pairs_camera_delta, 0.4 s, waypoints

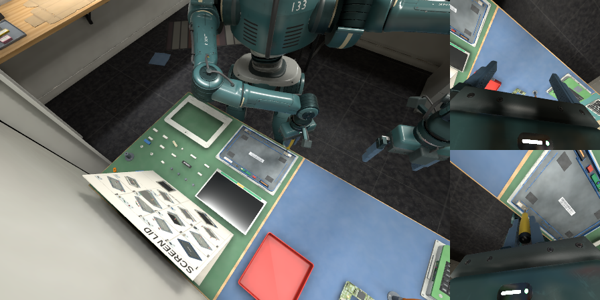R 252 -29 801, 4 48 88, -95 29 -11, 19. L 434 29 543, 4 47 88, 97 18 -15, 110. Base. Camera 802, -4 -47 -88

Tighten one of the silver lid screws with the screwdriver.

R: position x=+0 y=+2 z=+2 rotation rx=+2.2 ry=+21.4 rz=+39.3 grip=-19 | L: position x=+0 y=+0 z=+0
